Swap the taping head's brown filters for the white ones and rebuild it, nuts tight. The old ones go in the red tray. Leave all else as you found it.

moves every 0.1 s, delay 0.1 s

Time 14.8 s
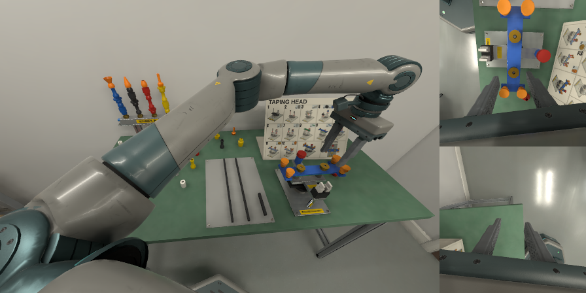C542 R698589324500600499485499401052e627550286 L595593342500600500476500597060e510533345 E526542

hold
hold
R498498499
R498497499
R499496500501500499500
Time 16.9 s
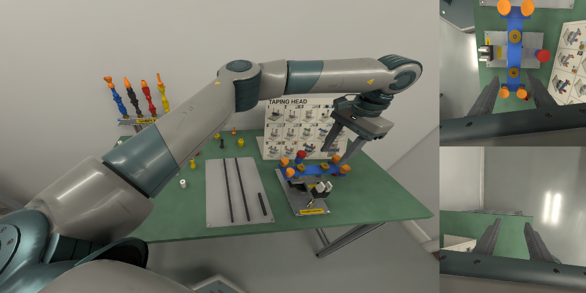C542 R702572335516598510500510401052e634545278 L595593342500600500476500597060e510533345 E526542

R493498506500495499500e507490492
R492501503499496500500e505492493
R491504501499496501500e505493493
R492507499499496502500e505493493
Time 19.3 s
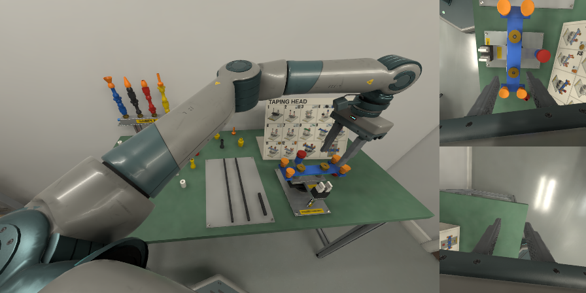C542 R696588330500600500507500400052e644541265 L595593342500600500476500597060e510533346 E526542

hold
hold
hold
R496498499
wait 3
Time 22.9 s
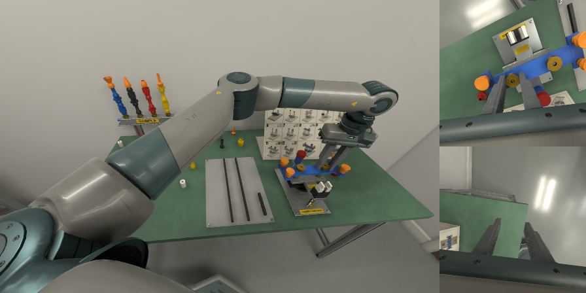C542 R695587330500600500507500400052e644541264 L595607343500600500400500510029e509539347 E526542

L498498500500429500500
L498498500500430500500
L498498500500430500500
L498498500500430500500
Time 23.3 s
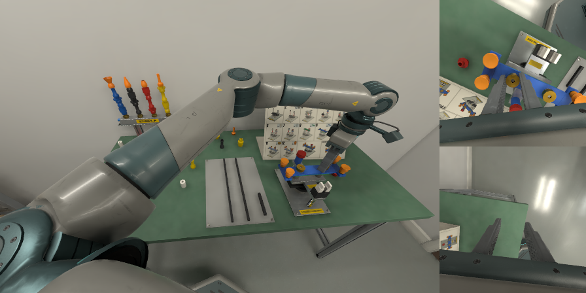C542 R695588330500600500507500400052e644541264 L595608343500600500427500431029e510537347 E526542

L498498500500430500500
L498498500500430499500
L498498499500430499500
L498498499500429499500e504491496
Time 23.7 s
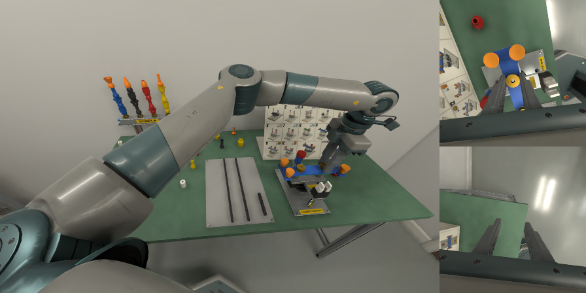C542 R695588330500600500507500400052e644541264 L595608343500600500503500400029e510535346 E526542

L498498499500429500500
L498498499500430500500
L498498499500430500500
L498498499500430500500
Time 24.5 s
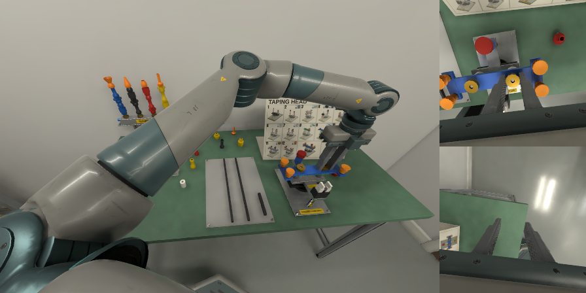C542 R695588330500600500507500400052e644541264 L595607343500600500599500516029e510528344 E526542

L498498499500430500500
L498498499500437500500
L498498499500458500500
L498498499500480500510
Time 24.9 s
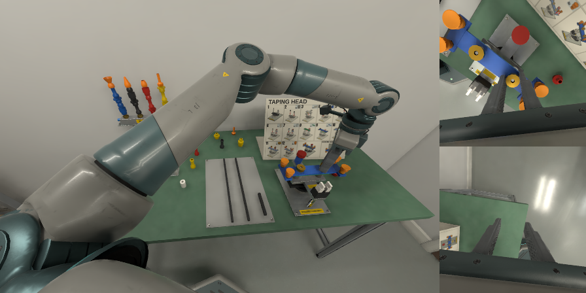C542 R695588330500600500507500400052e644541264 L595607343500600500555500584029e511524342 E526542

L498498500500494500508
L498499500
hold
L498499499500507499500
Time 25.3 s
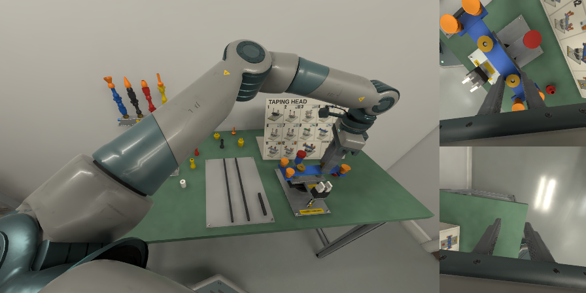C542 R695587330500600500507500400052e644541264 L595607343500600500538500592037e511523342 E526542

L498499499500528499500
L498499499500550500500
L498499500500565500500
L499499499500570500500
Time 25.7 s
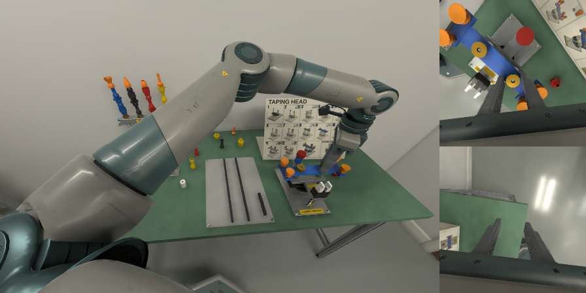C542 R695588330500600500507500400052e644541264 L595607343500600500562500578037e510525343 E526542

L499499500500570499500
L499499499501570500500
L498499499501570500500
L498499499501571500500
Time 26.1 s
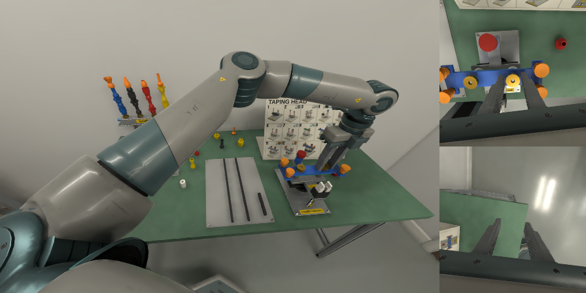C542 R695588330500600500507500400052e644541264 L595607343500600500600500506037e510529345 E526542

L499499499500571500500
L499499500500570500500
L499499500500570500500
L498499499500570500500
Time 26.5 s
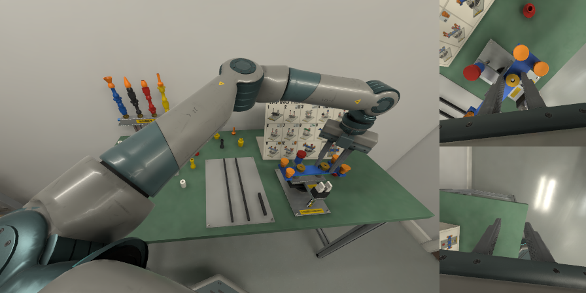C542 R695588330500600500507500400052e644541264 L595607343500600501570501428037e510532345 E526542

L498499499500570500500
L498499499500570500500
L498499500500570500500
L498499500500570500500
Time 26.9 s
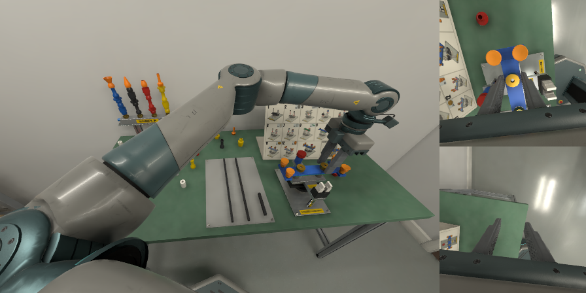C542 R695588330500600500507500400052e644541264 L595607343500600501492501400037e510535346 E526542

L499499499500570500500
L499499499500571500500
L498499499500571500500
L498499499500570500500
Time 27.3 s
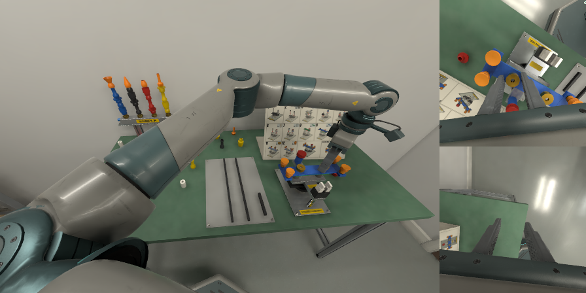C542 R695588330500600500507500400052e644541264 L595607343500600500420500440037e510538347 E526542

L498499500500570500500
L499499500500570500500
L499499499500570500500
L498499499500570500500
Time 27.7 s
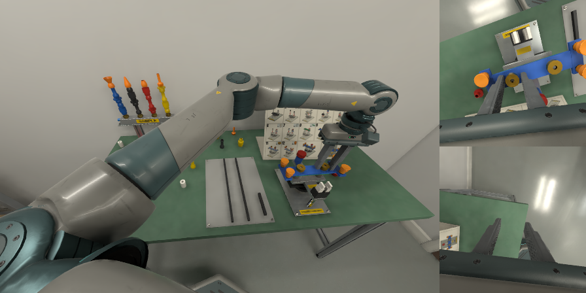C542 R695588330500600500507500400052e644541264 L595607343500600500402500521037e509540347 E526542

L498499499501570500500
L498499500501571500500
L499499499500568500487
L499499499500549500500
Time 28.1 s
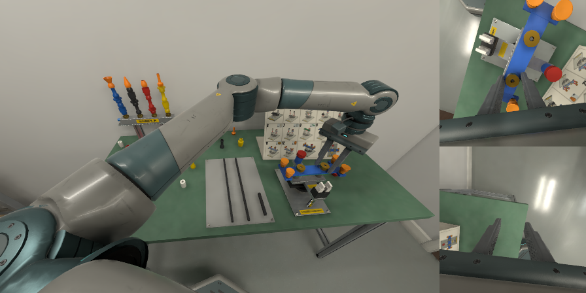C542 R695588330500600500507500400052e644541264 L595607343500600500451500587037e509541347 E526542

L498499499500526500500
hold
hold
L498499500500500500493
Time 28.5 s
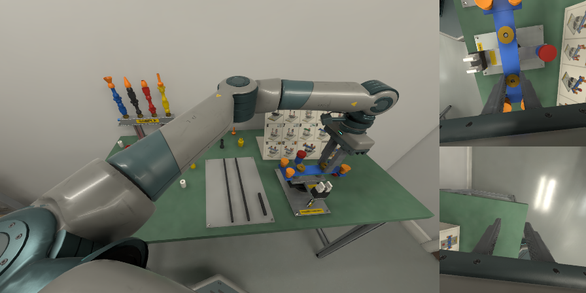C542 R695588330500600500507500400052e644541264 L595607343500600500493500600029e510542347 E526542

L498499500500500500504
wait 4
L498499499500476500500e502497498
L498499499500452500500
L498499499500435500500
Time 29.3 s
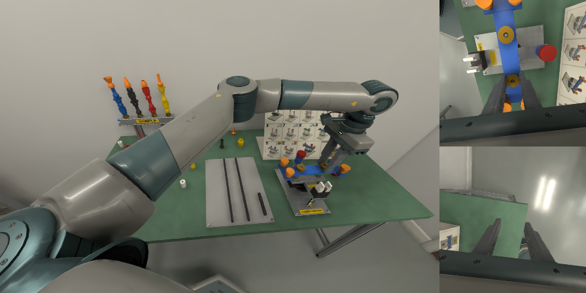C542 R695588330500600500507500400052e644541264 L595607343500600500487500599029e510542347 E526542

L498499500500431500500
L498499500500430500500
L498499500500429500500
L498499500500429500500
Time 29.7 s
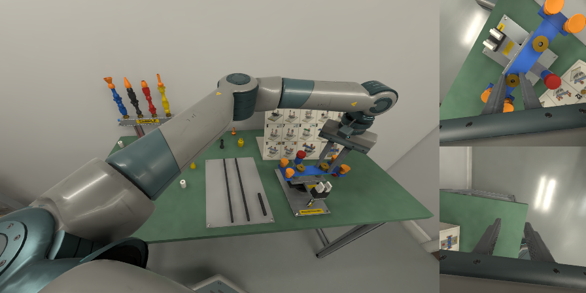C542 R695588330500600500507500400052e644542264 L595607343500600500420500560029e509540347 E526542

L498499500500430500500
L498499500500430500500
L498499500500430500500
L498499500500429500500
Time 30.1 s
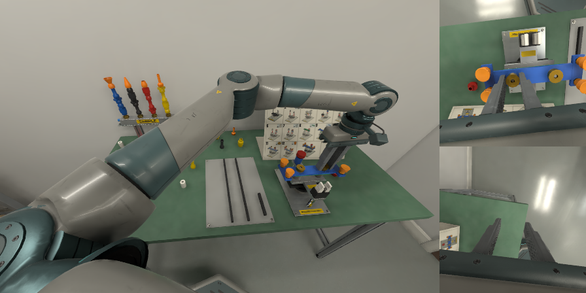C542 R695588330500600500507500400052e644542264 L595607343500600500402500479029e509539347 E526542

L498499500500429500500
L498499500500430500500e503493496
L498499500500430500500
L498499500500430500500
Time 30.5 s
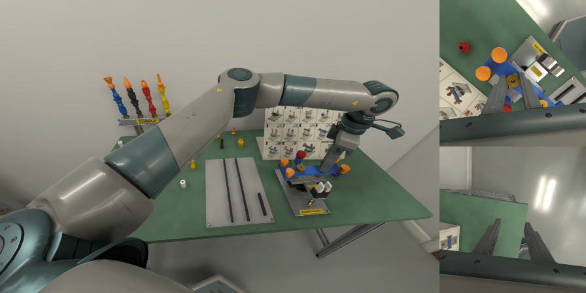C542 R695588330500600500507500400052e644542264 L596607343500600500452500412029e510537347 E526542

L498499500500429500500
L498499500500429500500
L498499499500430500500
L498499499500430500500
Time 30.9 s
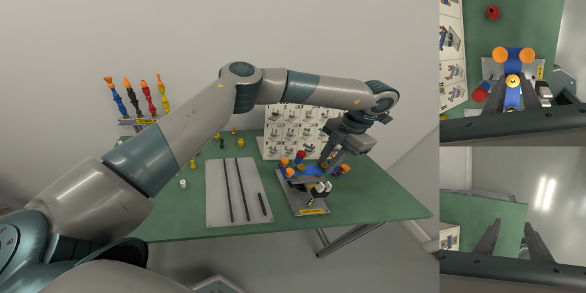C542 R695588330500600500507500400052e644541265 L596607343500600500534500406029e510534346 E526542

L498499499500430499500
L498499499500429499500
L498499499500430499500
L498499499500430500500
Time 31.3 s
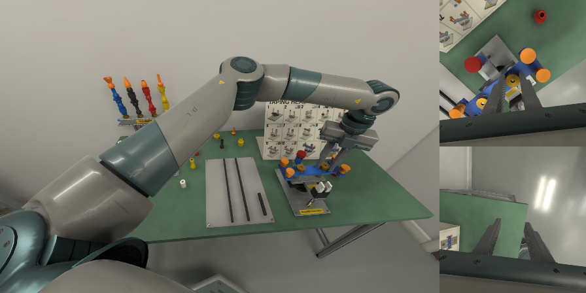C542 R695588330500600500507500400052e644541264 L595607343500600501593500464029e510531345 E526542

L498499499500430500500e504492494
L498499499500429500500
L498499499500429500500
L498499499500430500500
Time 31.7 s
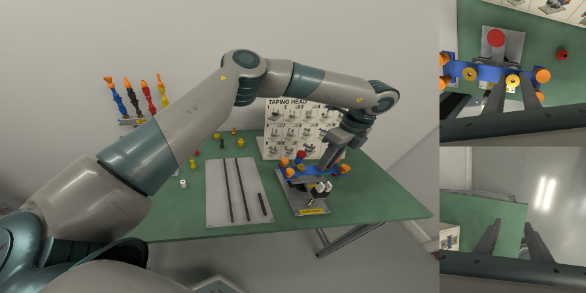C542 R695588330500600500507500400052e644541264 L595607343500600500589500546029e510527344 E526542

L498499499500447500500
L498499499500470500510
L498499499500489500508
L498499500500498500500
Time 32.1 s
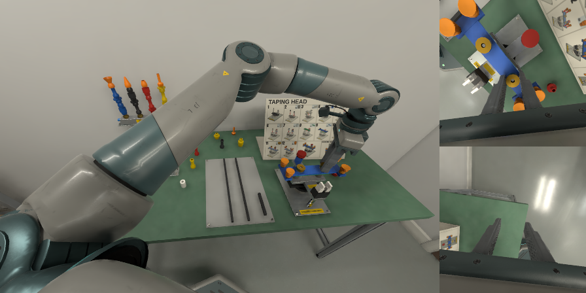C542 R695588330500600500507500400052e644541264 L595607343500600500541500591038e511524342 E526542

L498498500500517500500
L498499500500540500500
L499499500500560500500
L499499499500568499500
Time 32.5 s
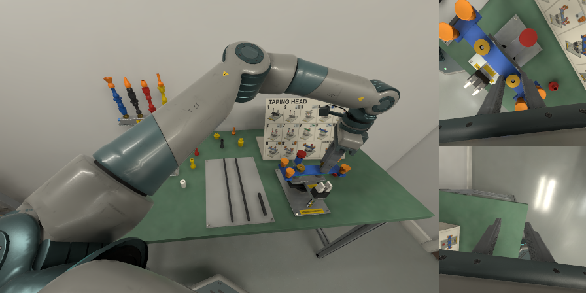C542 R695588330500600500507500400052e644541264 L595607343500600500555500584037e511525343 E526542

L499499500500570499500
L498499499500570500500
L498499499500570500500
L498499499501570500500
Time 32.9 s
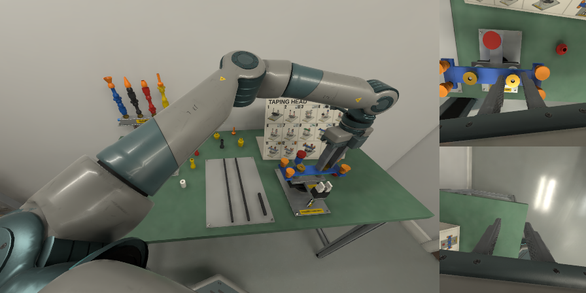C542 R695588330500600500507500400052e644541264 L595607343500600500599500516037e510529344 E526542

L499499499500570499500
L498499499500571500500
L499499500500570500500
L498499500500570500500
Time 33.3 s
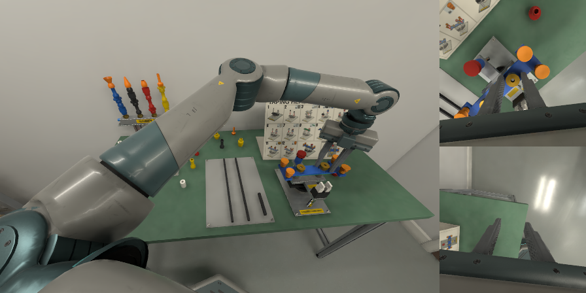C542 R695588330500600500507500400052e644541264 L595607343500600500577500436037e510532346 E526542

L498499499500570500500
L498499499500570499500
L499499499500571499500
L498499500500570500500
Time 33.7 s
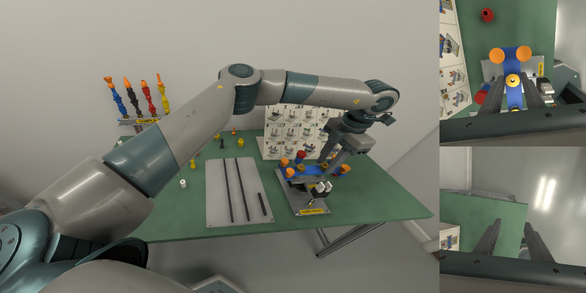C542 R695588330500600500507500400052e644541264 L595607343500600500503500400037e509535346 E526542

L499499499500570500500e504506498
L499499499500570500500
L499499499500571500500
L498499500500571500500
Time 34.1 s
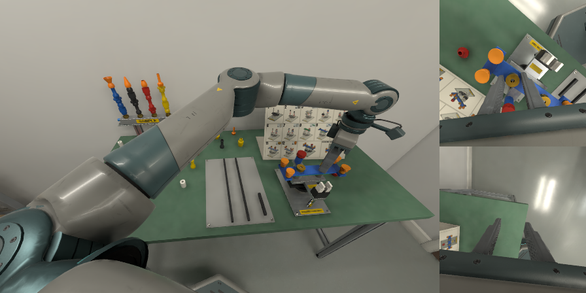C542 R695588330500600500507500400052e644541264 L595607343500600500427500432037e510537347 E526542

L498499500500570500500
L498499500500570500500
L498499499500570500500
L499499499500570500500
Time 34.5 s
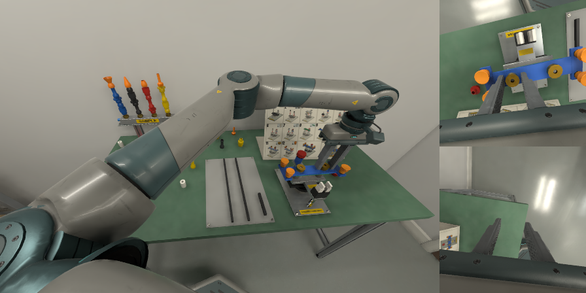C542 R695588330500600500507500400052e644541264 L595607343500600500401500510037e510539347 E526542

L498499499500570500500
L498499499500570499500
L498499500500570499500
L499499500501560499487
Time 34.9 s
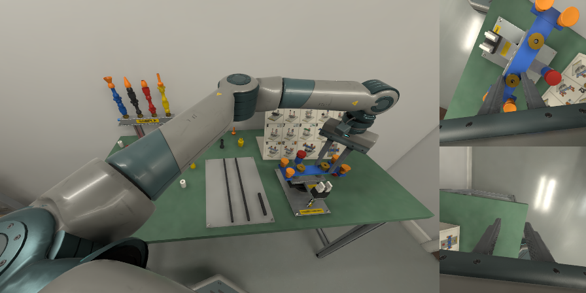C542 R695588330500600500507500400052e644541264 L595607343500600500442500582037e510541347 E526542

L499499499501538500500
hold
hold
L498499499500500500494
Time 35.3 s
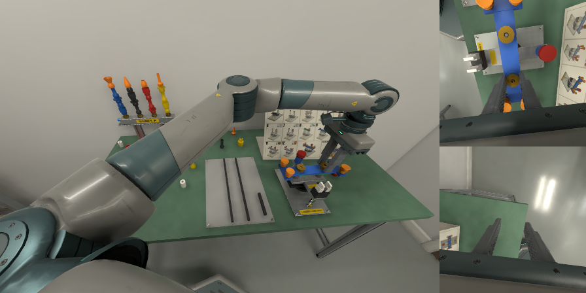C542 R695588330500600500507500400052e644541264 L595607343500600500493500600029e510542347 E526542

hold
hold
L498499500500476500500
L498499500500453500500
L498499500500435500500
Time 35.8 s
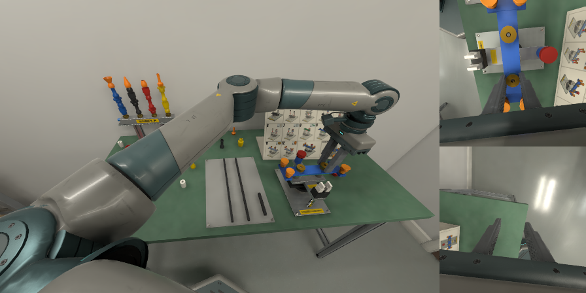C542 R695588330500600500507500400052e644541264 L595607343500600500479500598028e510541347 E526542

L498499500500431500500
L498499499500430500500
L498499499500430500500e503495497
L498499499500429500500
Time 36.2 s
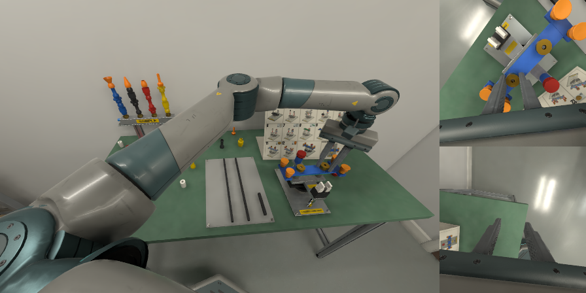C542 R695588330500600500507500400052e644541264 L595607343500600500414500551028e510540347 E526542

L498499500500429500500
L498499500500429500500
L498499500500430500500
L498499500500430500500
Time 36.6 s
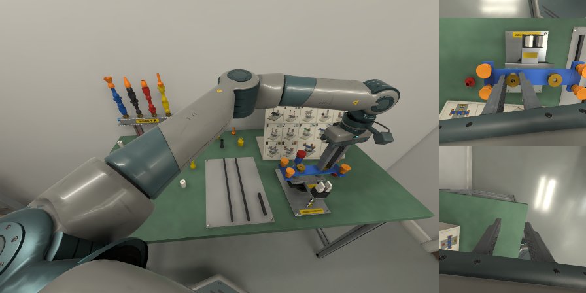C542 R695587330500600500507500400052e644541265 L595607343500600500405500468028e510538347 E526542

L498499500500430500500
L498499500500430500500
L498499500500430500500
L498499500500429500500
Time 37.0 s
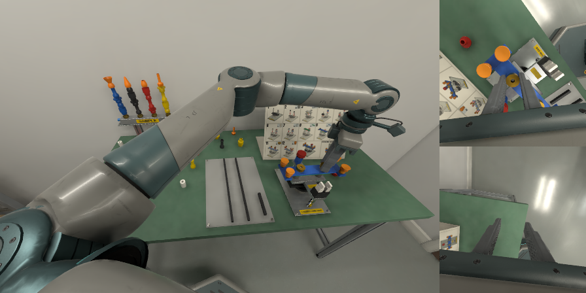C542 R695587330500600500507500400052e644541265 L595607343500600500461500408028e510536347 E526542

L498499499500429500500
L498499499500429500500e503492496
L498499499500430500500
L498499499500430500500
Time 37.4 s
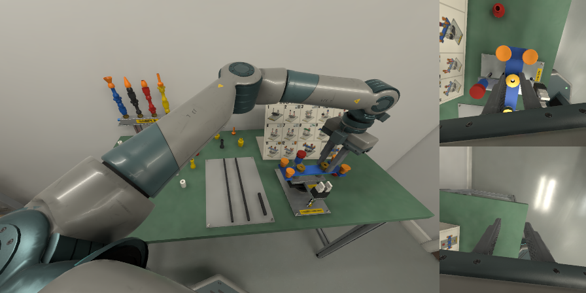C542 R695588330500600500507500400052e644541265 L595607343500600500544500410028e510534346 E526542

L498499499500430500500
L498499499500430500500
L498499499500430500500
L498499499500429500500
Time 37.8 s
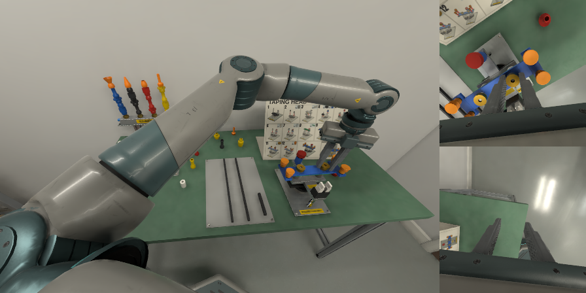C542 R695588330500600500507500400052e644541264 L596607343500600500596500474028e510531345 E526542

L498499499500429500500
L498499499500430500500
L498499499500430500500
L498499499500431500500
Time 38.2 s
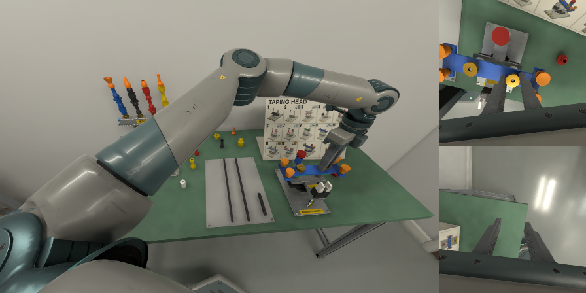C542 R695588330500600500507500400052e644541264 L595607343500600500583500555028e510527344 E526542

L498499499500446500500
L498499499500469500510
L498499499500489500509
L498498500500499500500
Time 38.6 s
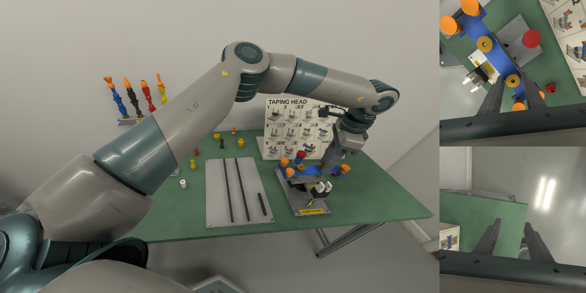C542 R695588330500600500507500400052e644541264 L595607343500600500539500592038e510524343 E526542

L498498500500517500500
L498499500500540500500
L499499499500559500500
L499499500500568500500
